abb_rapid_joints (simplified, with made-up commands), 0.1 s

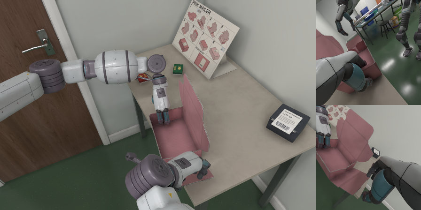R joints 100 59 -75 134 39 -85 75, 639 -179 148, 10 -3 -99, 99 -3 10, 54, tips 21 21 153, 30 96 154, 5 96 154. L joints 102 35 -77 67 115 -82 -88, 796 155 27, -1 -4 -100, 42 91 -4, 3, tips 23 -49 151, 31 -72 153, 7 -73 152. Torso joints 391. Base. Camera 390 -424 864, 39 57 -72, 78 -62 -7
T_ROB_R: MoveAbsJ [99.9,58.6,-75.1,134.1,38.8,-85.4,74.8], v10, fine, tool0;
T_ROB_R: g_MoveTo 54.5;
T_ROB_R: Set_thumb [21.2,20.8,152.8];
T_ROB_R: Set_index [29.7,95.6,154.2];
T_ROB_R: Set_middle [5.4,95.7,154.3];
T_ROB_L: MoveAbsJ [101.7,35.0,-77.4,67.1,114.9,-82.3,-88.2], v10, fine, tool0;
T_ROB_L: g_MoveTo 2.8;
T_ROB_L: Set_thumb [23.3,-49.1,150.7];
T_ROB_L: Set_index [31.4,-72.1,153.4];
T_ROB_L: Set_middle [7.2,-72.7,151.7];
Set_torso [391.5];
Set_base [0.0,0.0,0.0];

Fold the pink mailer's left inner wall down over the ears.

T_ROB_R: MoveAbsJ [99.5,57.6,-74.9,133.7,38.8,-91.9,82.3], v80, fine, tool0;
T_ROB_R: g_MoveTo 54.6;
T_ROB_R: Set_thumb [21.3,20.5,152.8];
T_ROB_R: Set_index [29.7,95.7,154.2];
T_ROB_R: Set_middle [5.4,95.7,154.2];
T_ROB_L: MoveAbsJ [101.5,34.9,-77.5,66.9,114.7,-82.3,-88.5], v30, fine, tool0;
T_ROB_L: g_MoveTo 0.0;
T_ROB_L: Set_thumb [22.2,-73.3,139.8];
T_ROB_L: Set_index [29.7,-53.3,145.4];
T_ROB_L: Set_middle [7.1,-59.9,145.0];
Set_base [0.1,0.0,0.0];
